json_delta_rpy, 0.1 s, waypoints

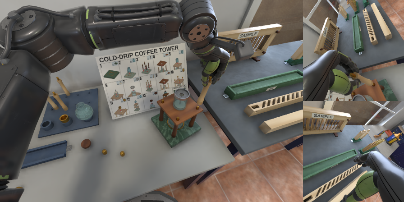R 521 -523 1091, -1 0 -100, 76 -64 0, 96, tips 15 -12 123, 21 106 124, 4 106 125, -13 107 122, -28 104 102. L 442 -174 1011, 0 -1 -100, -59 81 -1, 12, tips 16 -34 124, 24 -61 125, 6 -61 125, -10 -42 56, -22 -41 51. Base. Camera 101 -2 1302, 66 2 -75, 2 -100 0

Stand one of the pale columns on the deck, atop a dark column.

{"right": {"position": {"x": 0.2, "y": 0.4, "z": 0.1}, "thumb": {"thumb_x": -0.1, "thumb_y": 0.0, "thumb_z": 0.0}}, "left": {"position": {"x": -1.4, "y": 2.3, "z": -20.3}, "rotation": {"roll": 0.9, "pitch": 0.0, "yaw": 0.0}, "grip": 0.01, "thumb": {"thumb_x": 1.7, "thumb_y": -17.4, "thumb_z": -6.2}, "index": {"index_x": -2.6, "index_y": 9.4, "index_z": -3.0}, "middle": {"middle_x": -0.3, "middle_y": 8.8, "middle_z": -3.8}, "ring": {"ring_x": -0.5, "ring_y": 0.5, "ring_z": 0.7}, "little": {"little_x": 0.3, "little_y": 0.0, "little_z": -0.1}}, "base": {"forward": 0.4, "left": -0.1, "turn_left": 0.0}}
